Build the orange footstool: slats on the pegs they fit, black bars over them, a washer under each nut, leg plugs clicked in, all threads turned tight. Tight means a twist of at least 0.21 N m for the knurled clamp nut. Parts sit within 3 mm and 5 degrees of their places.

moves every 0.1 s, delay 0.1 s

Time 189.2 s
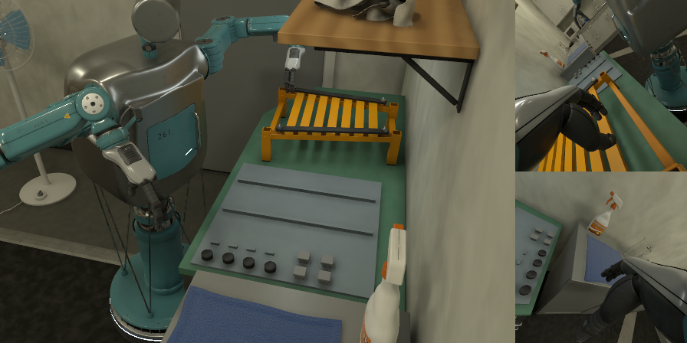C534 R439645440500600500568500427096t515488623i521606624m504606625e355619438 L527667632500600501513499599038t515480625i524427626m507427626e469628679

L489499446499498500500
L489499446499498500500
L489499446499498500500
L489499445499498500500
L489499445499498500500e531499491
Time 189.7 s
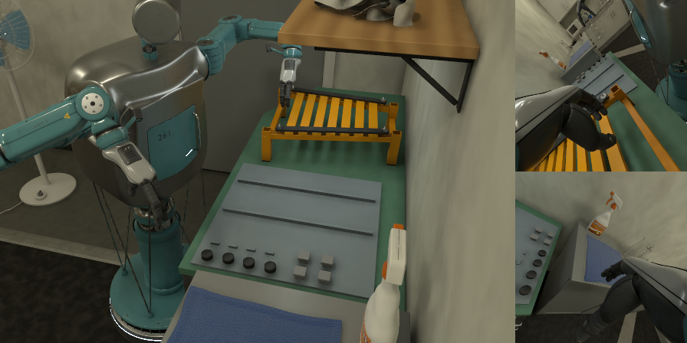C534 R440645440500600500568500427096t515488623i521606624m504606625e355619437 L522666603500600501509499600038t515480625i524427626m507427626e478626677

L490499446499498500500e537500487
L490499446499498500500e541499483
L490499445499498500500
L490499445499498500500
L489500445499498500500
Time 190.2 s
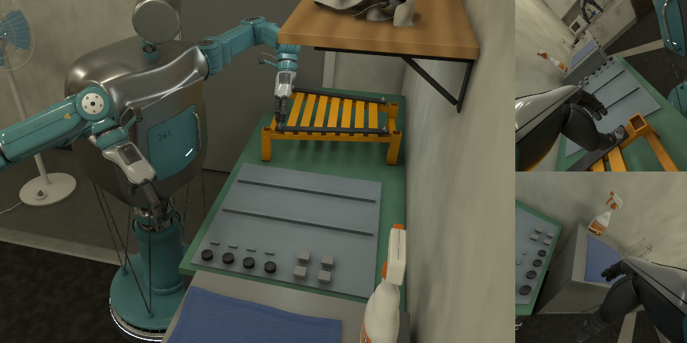C534 R440645440500600500568500427096t515488623i521606624m504606625e355619437 L516666574500600501506499600038t515480625i524427626m507427626e501625666

L487503446499498499500
L486506447499498499500
L485509447499498500500
L484511448499498500500e536503446
L483511448499497500500e530502441
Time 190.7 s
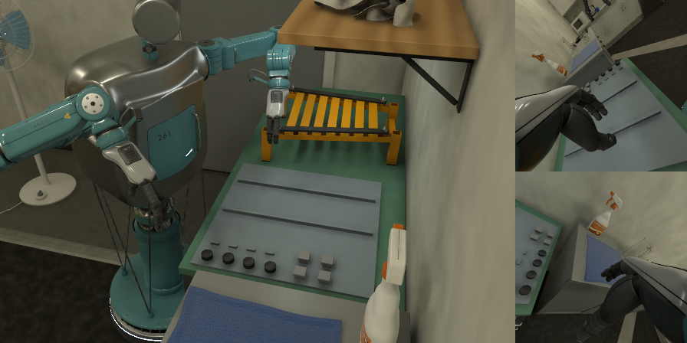C534 R440645440500600500568500427096t515488623i521606624m504606625e356619437 L508669546500600501502499600038t515480625i524427626m507427626e524627640

L483511448e525503439
L482512448499498499500
L483512448499498499500
L483512448499498500500
L483512448499498500500
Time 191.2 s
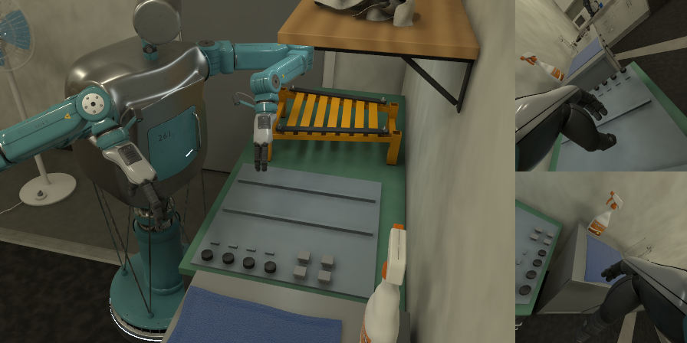C534 R440645440500600500568500427096t515488623i521606624m504606625e356619437 L499675518499600500498500600038t515480625i524427626m507427626e534630607

L483512448500498499500
L483512448500498499500e491505443
L483512448499497499500e487505446
L484512448e483507449
L484513448499498500500e479508451
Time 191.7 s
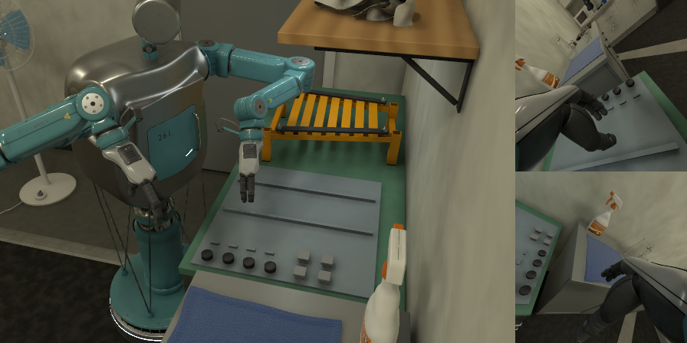C534 R439645440500600500568500427096t515488623i521606624m504606625e356619437 L489682491500600500495500600038t515480625i524427626m507427626e528633576

L483512448500498500500
L483511450499498499500
L484512452499498499500
L487516459
L490519467499498499500
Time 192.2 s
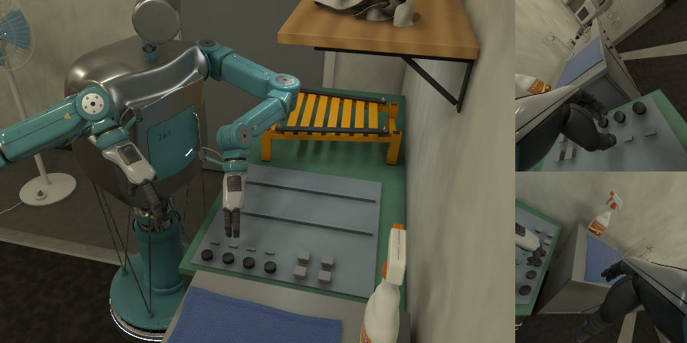C534 R439645440500600500568500427096t515488623i521606624m504606625e355619438 L480688465499600501492499600038t515480625i524427626m507427626e514638554

L495522479
L498521490
L500514497
L501505499500500500500
hold
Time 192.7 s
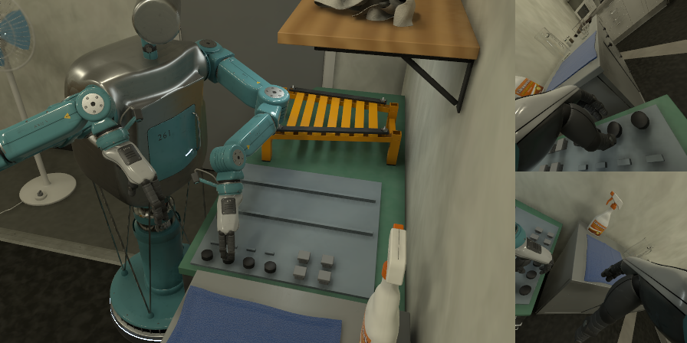C534 R440645440500600500568500427096t515488623i521606624m504606625e355619438 L479696460500600500490500600038t515480625i524427626m507427626e508642550

hold
L500504500e501498500
L500507500
L500506500
L500503500
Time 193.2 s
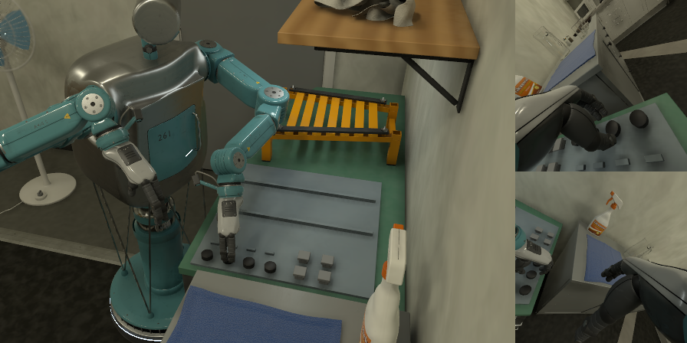C534 R440645440500600500568500427096t515488623i521606624m504606625e355619438 L479698459500600500490500600038t515480625i524427626m507427626e508642549

L500502500
hold
hold
hold
L500506500
L500511500e498512502
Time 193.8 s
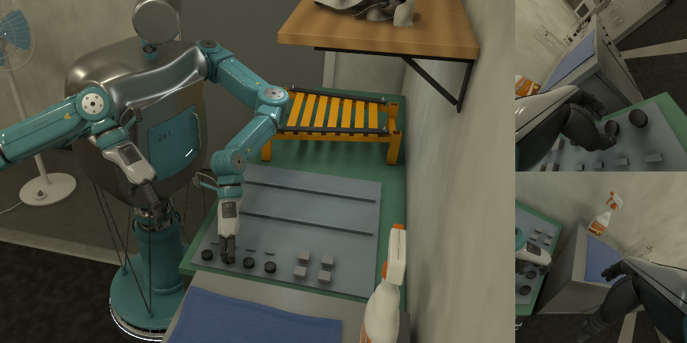C534 R440645440500600500568500427096t515488623i521606624m504606625e355619438 L479699459500600500490500600038t515480625i524427626m507427626e508643549

L500511500e497515502
L501509500e497512502
L501506500
hold
L500501500
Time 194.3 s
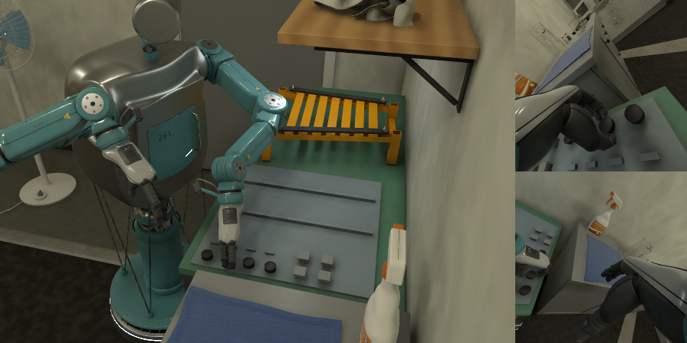C534 R440644440500600500568500427096t515488623i521606624m504606625e355619438 L479704459500600500490500600038t515480625i524427626m507427626e507648550

Lt501495500i500505500m500503500
L500501500t501493500i500507500m500506500
Li500507500
Lt500494500i500507500m500506500
Lt500499500i500502500m500506500
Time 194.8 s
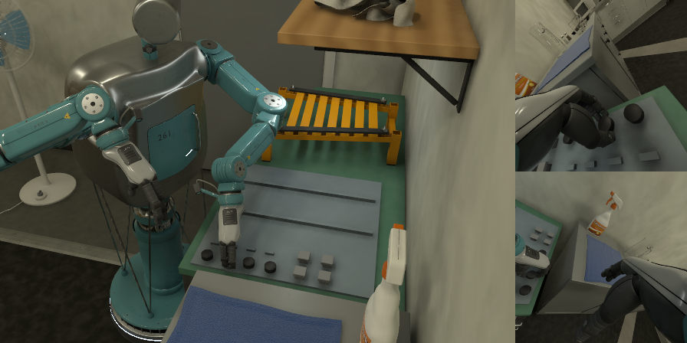C534 R440645440500600500568500427096t515488623i521606624m504606625e355619438 L479704459500600500490500600027t515474625i524433626m507432626e507648550

Lm500506499
Lt500494499i499506499m500502499
Lt501484496i499509498m499504498
Lt502479494i498511497m499506497
hold
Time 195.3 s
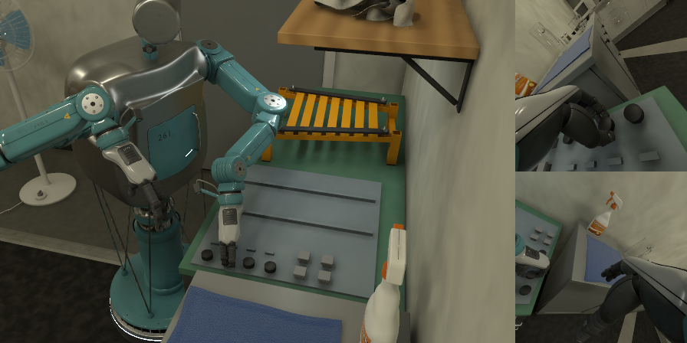C534 R440645440500600500568500427096t515488623i521606624m504606625e355619438 L479704459500600500490500600022t515473625i524436626m506435625e507648550

Li498512497m500508497
Lt502482495i498512496
hold
L500498500t502481494i498513496m500509497
L500491500t502480494
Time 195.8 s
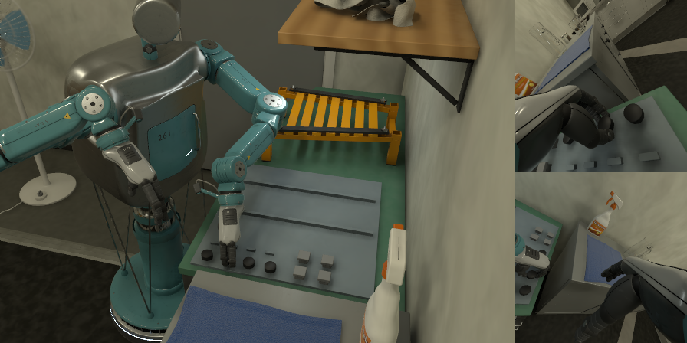C534 R440645440500600500568500427096t515488623i521606624m504606625e355619438 L479704459500600500490500600021t515472624i524436626m506436625e507648550

L500481501
L504472506500499500500t502479494
L509469512500497500500
L518475521500494500500
L525483530500492500500t503477492i497514495m500510496
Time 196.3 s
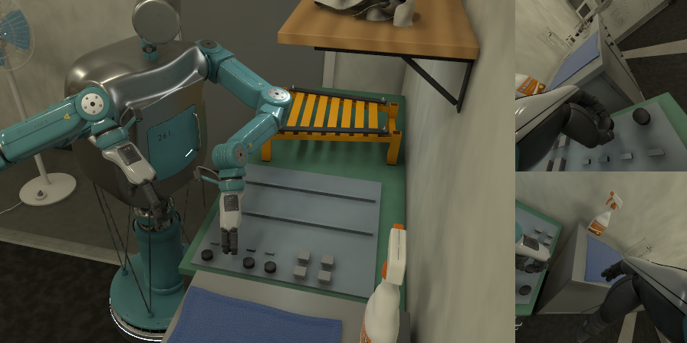C534 R439645440500600500568500427096t515488623i521606624m504606625e355619438 L482692463500600500487500599021t515472625i525436626m506436625e513643554

L530487538500491500500t503476492i497515495e528492534
L532489542501490500500e528492538
L534489543501490500500e525493540
L534489542501490500500m499511496e522494542
L534489543501489500500e518493543
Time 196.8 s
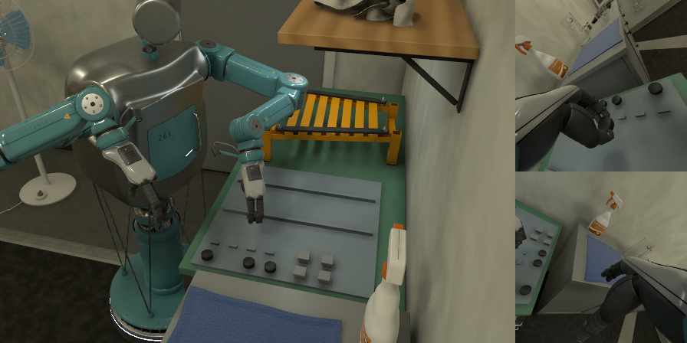C534 R440645440500600500568500427096t515488623i521606624m504606625e355619438 L498685484500600499470501595020t514471624i526437626m507436625e527639575

L534490543501489501500e516493544
L534489543501490501500e513493545
L535489543501490500500e509494545
L534488543500489500500e506492546
L534490543500489500500e503491546
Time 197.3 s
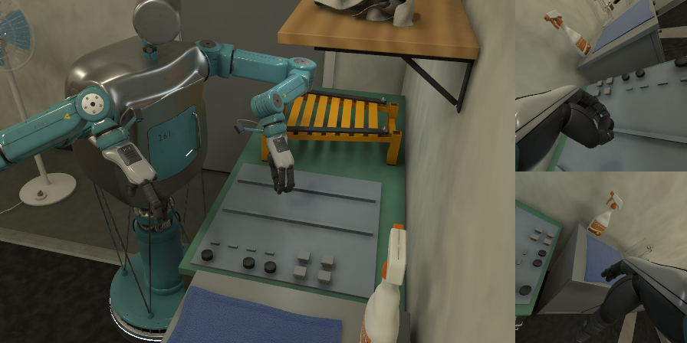C534 R440645440500600500568500427096t515488623i521606624m504606625e355619438 L517679507500600499452500588020t514471624i526437626m506436625e533636600

L534489542501490500500t504476492i496515495
L534489542501490500500
L534489543501489500500
L534489543501490500500
L534489543500490500500
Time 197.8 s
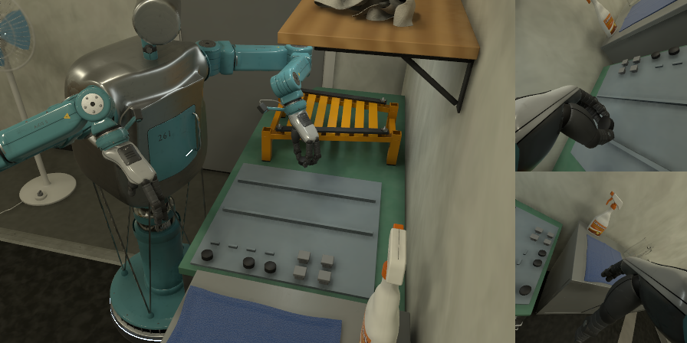C534 R439645440500600500568500427096t515488623i521606624m504606625e355619438 L535673531500600500436500577020t515472625i525436626m506436625e531632624

L534489542500489500500e487490539
L533489542501489500500
L533488542501490500500
L534489543500490500500
L535491543500489500500
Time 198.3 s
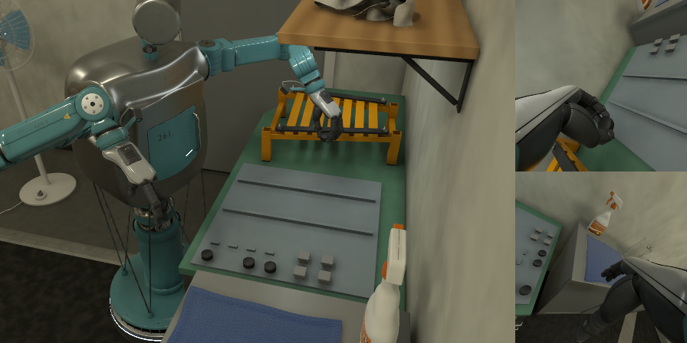C534 R440645440500600500568500427096t515488623i521606624m504606625e355619437 L553667554500600500422500563020t515472625i524436626m506436625e522628643

L534494543501489500500
L534497543501490499500
L535498544500490499500
L535499544500489500500
L534499543500489500500
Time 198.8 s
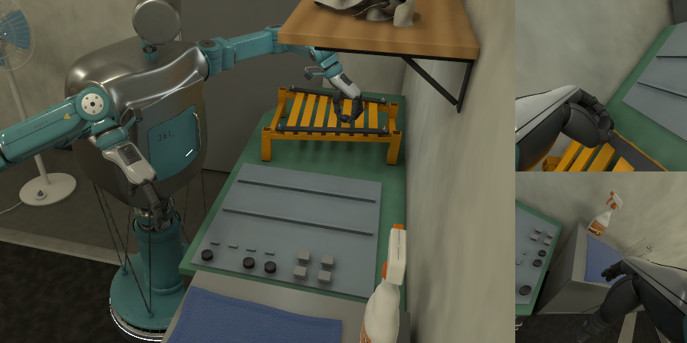C534 R439645440500600500568500427096t515488623i521606624m504606625e355619437 L572664578500600500411500546020t515472625i524436626m506436625e515627653

L534499543500489499500
L534499544501489499500
L534500543501489500500
L535499543500489500500
L535499543500490499500
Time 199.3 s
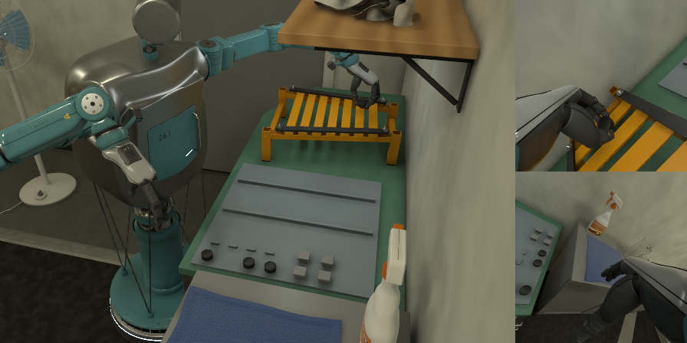C534 R439645440500600500568500427096t515488623i521606624m504606625e355619437 L590664601499600500404499527020t515472625i524436626m506436625e513627656

L534499543501490499500e504498496
L533499542501490500500e507497492
L530499537500490500500
L526500532500492499500
L521502525501494499500
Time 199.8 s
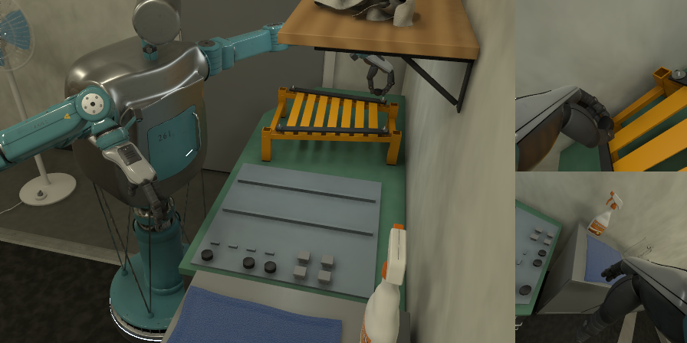C534 R440645440500600500568500427096t515488623i521606624m504606625e356619437 L607663623499600499400499509020t515472625i524436626m506436625e517626651

L515504518501495499500
L509506510
L504507504
L501506501
L500504500
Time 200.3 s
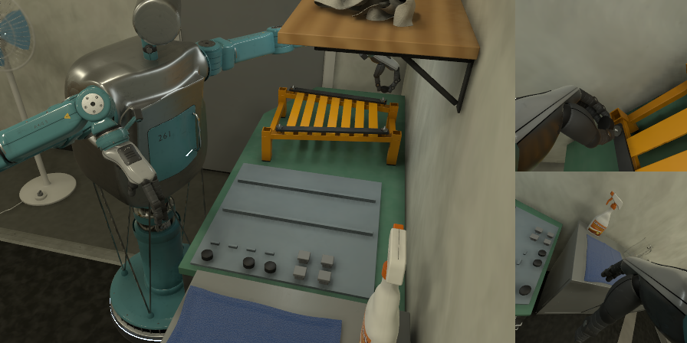C534 R440645440500600500568500427096t515488623i521606624m504606625e356619437 L613666630500600500400500504020t515472625i524436626m506436625e519627649

hold
hold
hold
L500504500
L501508500
L501509500
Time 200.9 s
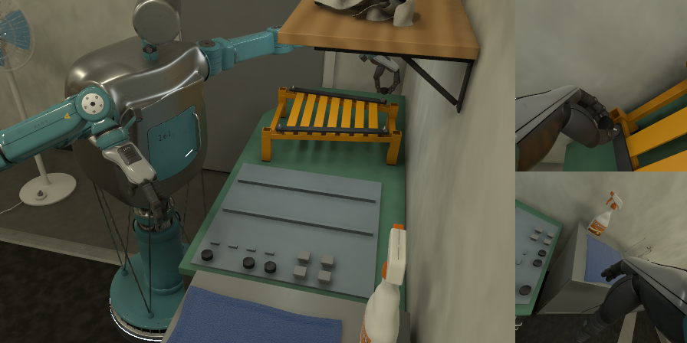C534 R439645440500600500568500427096t515488623i521606624m504606625e356619437 L613668630500600500400500504020t515472625i524436626m506436625e519628649

L501507500
L500506500
L500506500
L500505500
L500504500
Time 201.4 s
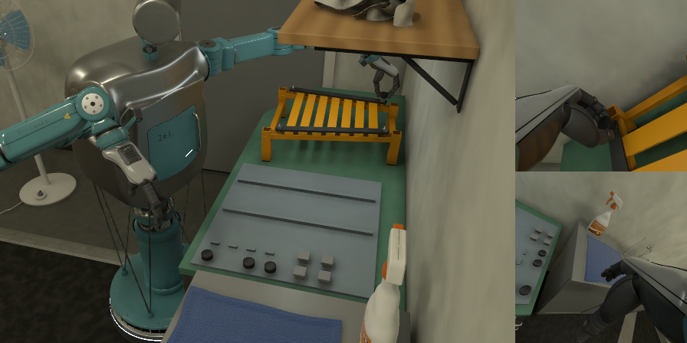C534 R440645440500600500568500427096t515488623i521606624m504606625e356619437 L613672630500600500400500504020t515472625i524436626m506436625e519628649

hold
hold
L500501500500517501500
L500501500500534501500
L500501500500534500500t501485496i498510497m500506498
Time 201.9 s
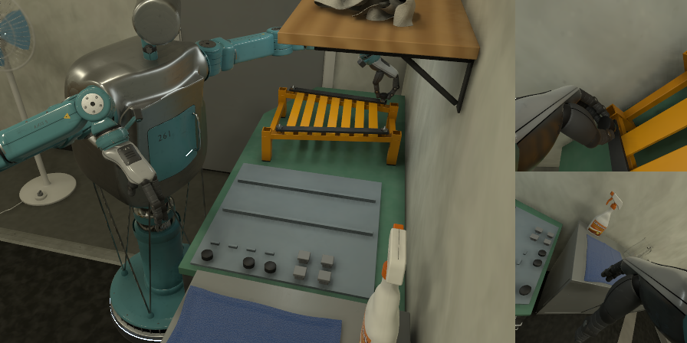C534 R439645440500600500568500427096t515488623i521606624m504606625e356619437 L613672630500600500401500513020t516472625i524436626m506437625e519629649

L500501499500519500500t499497500i500502500m500501500
Lt499501500i500499500m500499500
Lt500501500i500498500m500498500
Lt500501500i500498500m500498500
Lt500502500i500497500m500497500
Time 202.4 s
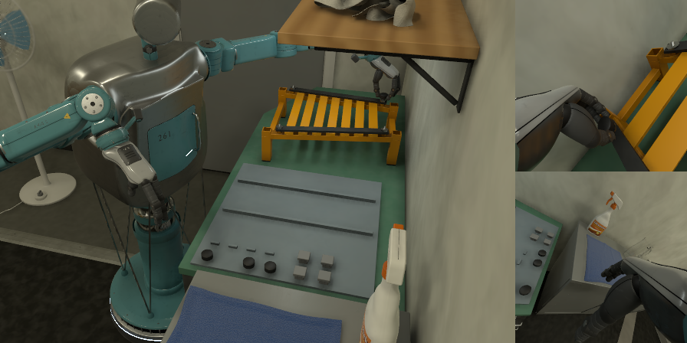C534 R439645440500600500568500427096t515488623i521606624m504606625e356619437 L613672630500600500410500543025t515475625i525435626m506435625e521629645

Lt500506499i500492499m500493500
Lt500505499i499494499m501493500
Lt500502500m501496500
Lt500499500i499500500
L500499501500501500500m500501500
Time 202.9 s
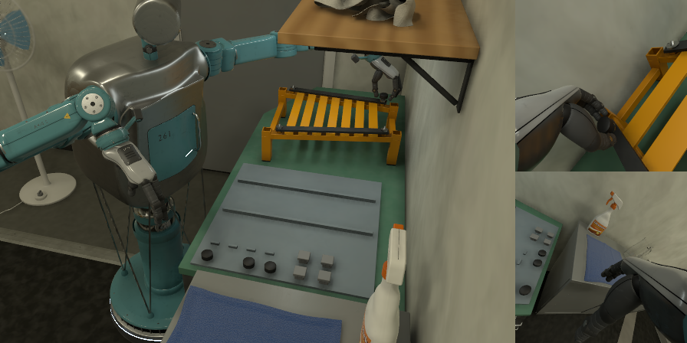C534 R439645440500600500568500427096t515488623i521606624m504606625e356619437 L613673630500600500410500543036t515479625i524428625m506428625e521629645

hold
L500497500
L500493500
L500487500
L500482500
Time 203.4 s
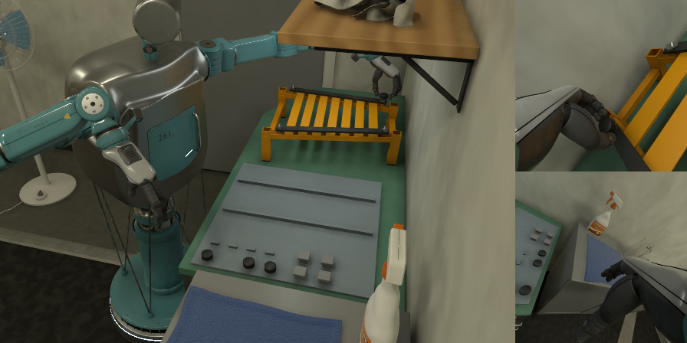C534 R440645440500600500568500427096t515488623i521606624m504606625e356619437 L613670630500600500410500544034t515478624i523429625m506429625e522628645

L500481500
L500486499
L500492500
L500496500
hold
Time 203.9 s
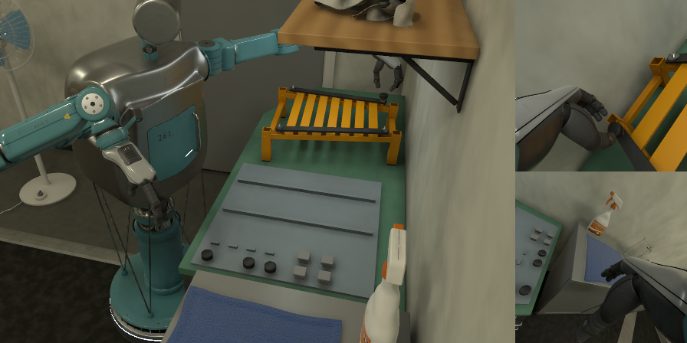C534 R440645440500600500568500427096t515488623i521606624m504606625e356619437 L613663630500600500410500544034t515478624i523429625m506429625e522626644

L500500500
hold
B501498501
B505490505
B511478511
B517466518
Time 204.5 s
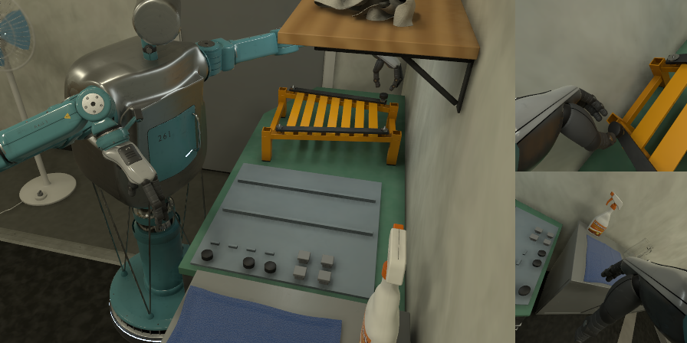C534 R441644438500600500569500428096t515488623i521606624m504606625e357619431 L612663630500600499410500543034t515478624i523429625m506429625e520626640

B522457522
B526450525
B527448527
B527449527
B524453525
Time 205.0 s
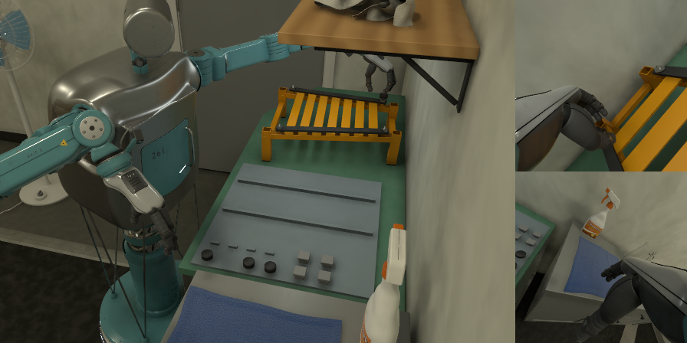C534 R449645411500600500576500435096t515488623i521606624m504606625e367619397 L602663619500600500406500534034t515478624i523429625m506429625e509626621

B520460521
B515470516
B510482510
hold
hold
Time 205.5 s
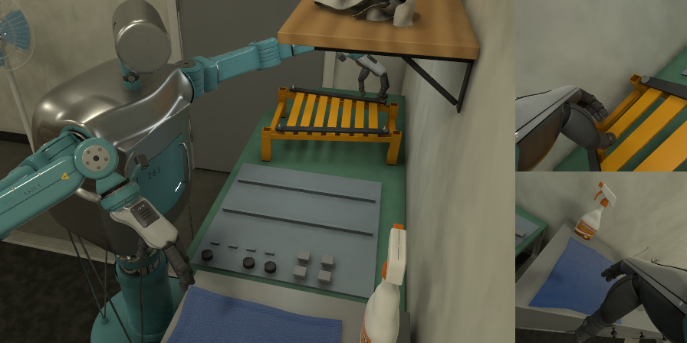C534 R457645395500600500580500440096t515488623i521606624m504606625e374619379 L596663612500600500404500528034t515478624i523429625m506429625e504626610

hold
hold
hold
hold
hold
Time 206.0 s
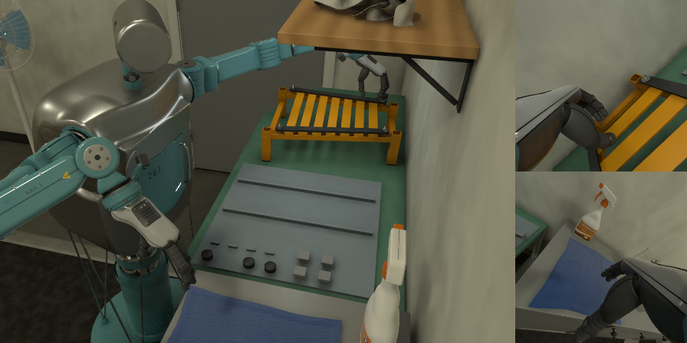C534 R457645396500600500580500439096t515488623i521606624m504606625e374619380 L596663612500600500404500528034t515478624i523429625m506429625e504626611

L499492499t500502500i500498500m500498500
L499485495
L496487487
L493494476
L488501466500499500500
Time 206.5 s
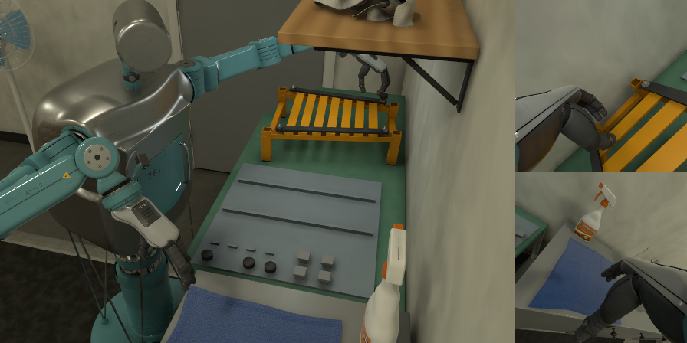C534 R457645396500600500580500439096t515488623i521606624m504606625e374619380 L595658608500600500404500528038t515480624i523427625m506427625e503626613

L486503457
L484503452500499500500
L483504449
L483504447499499501500
L483504447499499501500
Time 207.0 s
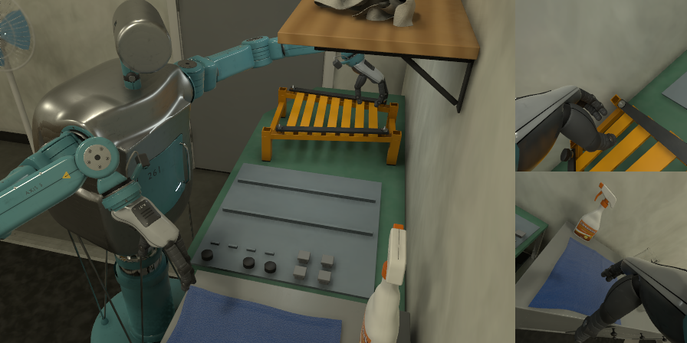C534 R457645396500600500580500439096t515488623i521606624m504606625e374619380 L587660584500600501404500527038t515480624i523427625m506427625e498627617

L484503447499499500500
L483503447500499500500e509500491
L483505448e512499488
L484506448500499501500e515500484
L484509448
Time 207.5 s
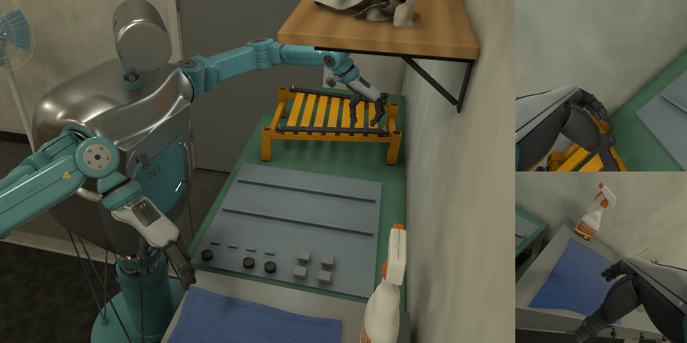C534 R457645396500600500580500439096t515488623i521606624m504606625e374619380 L578662556500600501403500525038t515480624i523427625m506427625e504628611

L483510448499499500500
L483512449
L483512449500499500500
L483512448
L483511449500499500500e518504466
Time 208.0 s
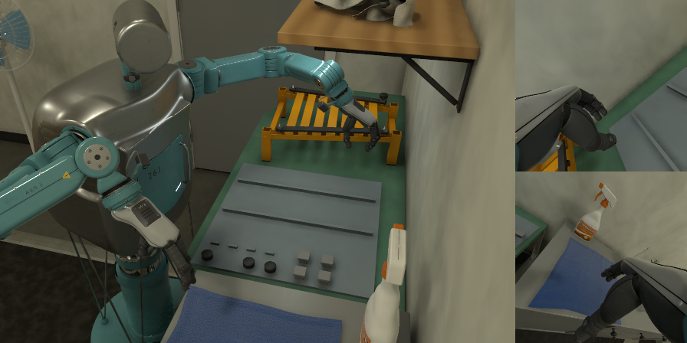C534 R457645396500600500580500439096t515488623i521606624m504606625e374619380 L569668528500600500403500523038t515480624i523427625m506427625e514631597

L481511450e516503464
L479511450500499500500e514504463
L475512452500499500500
L472512454500499500500
L468511458500499500500
